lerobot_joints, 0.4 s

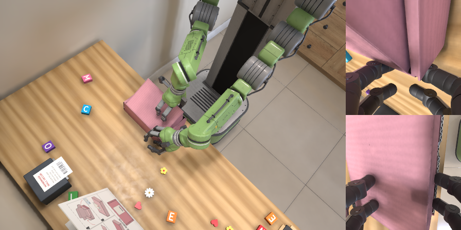R joints -28 25 43 34 36 -118 -113, 598 56 113, 12 -1 -99, -99 0 -12, 72, tips 18 -42 147, 18 46 147, -18 45 147, -18 -42 146. L joints 4 41 18 22 62 -81 -84, 726 93 60, 30 -57 -77, 13 82 -56, 17, tips 18 16 147, 18 -16 147, -18 -16 147, -18 16 146. Torso joints 752. Base. Camera 1057 356 1140, -39 -24 -89, -70 70 13
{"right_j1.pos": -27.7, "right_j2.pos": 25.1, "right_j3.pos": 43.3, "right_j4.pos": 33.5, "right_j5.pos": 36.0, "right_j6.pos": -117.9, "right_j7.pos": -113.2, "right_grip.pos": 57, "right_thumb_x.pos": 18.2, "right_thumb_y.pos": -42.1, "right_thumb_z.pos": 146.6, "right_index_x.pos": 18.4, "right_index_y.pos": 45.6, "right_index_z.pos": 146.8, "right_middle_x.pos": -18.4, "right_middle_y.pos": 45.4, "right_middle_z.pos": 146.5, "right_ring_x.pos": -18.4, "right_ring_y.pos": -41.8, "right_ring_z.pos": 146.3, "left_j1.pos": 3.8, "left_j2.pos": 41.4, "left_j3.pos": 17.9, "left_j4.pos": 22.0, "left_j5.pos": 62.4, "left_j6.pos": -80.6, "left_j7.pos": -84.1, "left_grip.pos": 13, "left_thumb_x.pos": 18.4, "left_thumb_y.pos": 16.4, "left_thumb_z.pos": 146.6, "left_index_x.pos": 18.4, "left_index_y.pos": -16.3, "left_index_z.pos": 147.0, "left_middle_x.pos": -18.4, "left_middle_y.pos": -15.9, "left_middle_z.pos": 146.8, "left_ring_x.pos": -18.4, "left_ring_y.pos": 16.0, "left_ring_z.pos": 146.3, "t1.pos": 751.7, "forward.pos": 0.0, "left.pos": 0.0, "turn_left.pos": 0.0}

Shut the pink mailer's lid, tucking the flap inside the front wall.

{"right_j1.pos": -27.4, "right_j2.pos": 25.8, "right_j3.pos": 42.8, "right_j4.pos": 33.0, "right_j5.pos": 36.4, "right_j6.pos": -117.7, "right_j7.pos": -113.5, "right_grip.pos": 39, "right_thumb_x.pos": 18.2, "right_thumb_y.pos": -35.1, "right_thumb_z.pos": 145.5, "right_index_x.pos": 18.4, "right_index_y.pos": 35.0, "right_index_z.pos": 146.7, "right_middle_x.pos": -18.4, "right_middle_y.pos": 34.4, "right_middle_z.pos": 145.5, "right_ring_x.pos": -18.4, "right_ring_y.pos": -31.8, "right_ring_z.pos": 145.3, "left_j1.pos": 3.8, "left_j2.pos": 41.1, "left_j3.pos": 18.1, "left_j4.pos": 22.1, "left_j5.pos": 62.4, "left_j6.pos": -80.8, "left_j7.pos": -84.2, "left_grip.pos": 13, "left_thumb_x.pos": 18.5, "left_thumb_y.pos": 16.0, "left_thumb_z.pos": 146.5, "left_index_x.pos": 18.4, "left_index_y.pos": -16.6, "left_index_z.pos": 147.2, "left_middle_x.pos": -18.4, "left_middle_y.pos": -15.8, "left_middle_z.pos": 146.1, "left_ring_x.pos": -18.4, "left_ring_y.pos": 15.8, "left_ring_z.pos": 146.1, "t1.pos": 751.5, "forward.pos": -0.1, "left.pos": 0.0, "turn_left.pos": 0.0}
